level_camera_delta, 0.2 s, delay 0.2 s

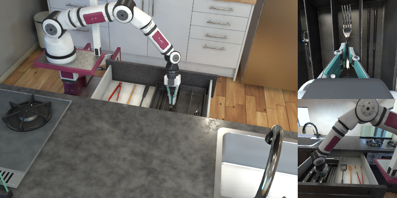R 163 1094 1313, 5 93 -35, -96 14 24, 7. Camera 1803, 2 64 77, 100 -3 0

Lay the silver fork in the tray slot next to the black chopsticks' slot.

R501510501500500500493
